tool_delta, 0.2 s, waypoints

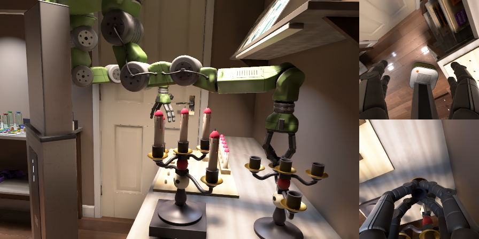R 320 242 750, 0 100 0, 91 0 -42, 0, tips 19 -8 146, 18 8 146, -18 7 147, -18 -8 146. L -93 251 1480, 0 100 0, 77 0 -64, 126, tips 18 74 147, 18 -74 147, -18 -74 147, -18 74 147. Base. Camera 1217, 1 17 99, 100 -4 0

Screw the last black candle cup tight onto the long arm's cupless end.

R501501499500501564499t499508496i500489495m500486493r500513495 L500500500500500500500 B500500500
